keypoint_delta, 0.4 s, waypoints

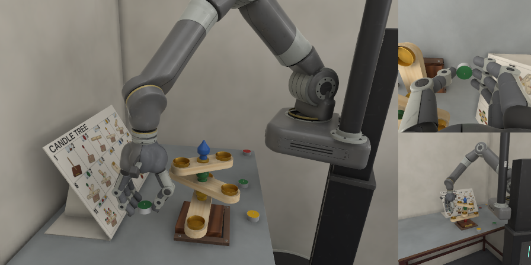R -129 425 620, -4 100 0, -99 -4 11, 35, tips 0 -31 176, 30 27 178, 0 27 178, -30 27 178. Base. Camera 544, 1 34 94, 100 -3 0

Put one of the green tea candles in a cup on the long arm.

R589473465483499501513499499t500503499i500500500m500498499r500500500
